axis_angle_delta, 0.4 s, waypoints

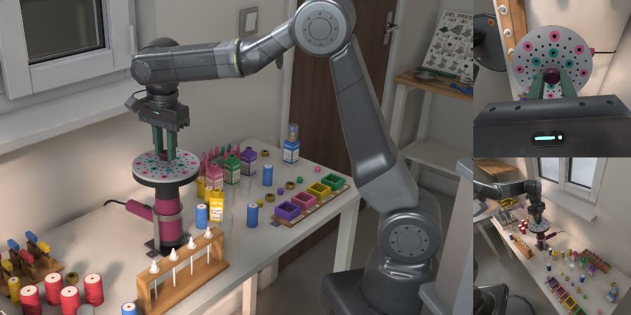R 405 433 262, 0 0 -100, 75 66 0, 27. Base. Camera -715 583 831, 85 -24 -46, -26 -96 2

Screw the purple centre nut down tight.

position: 0.0 -0.1 -0.1; rotation: 0.00 0.00 -1.00 51.3; gripper: 2.4
base: 0.0 0.0 0.0
